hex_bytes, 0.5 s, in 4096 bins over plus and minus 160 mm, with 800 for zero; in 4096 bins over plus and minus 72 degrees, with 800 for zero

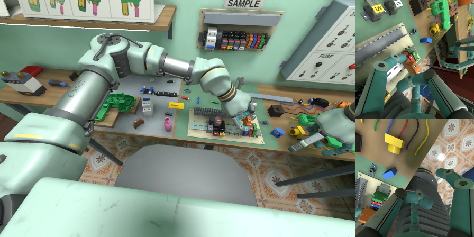R 432 391 177, 0 100 0, -13 0 -99, 78, tips 0 26 107, 50 29 147, -50 29 147. L 265 387 269, 70 70 -15, 70 -71 0, 45, tips 0 -27 106, 29 -12 149, -30 -13 150. Base. Head 7 55. Camera 471, 0 82 58, 100 0 0

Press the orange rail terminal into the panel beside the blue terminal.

8008008008008008007348008008008008008008008008008317058F78027FA804CA3800800800800800800800800800800800800800800
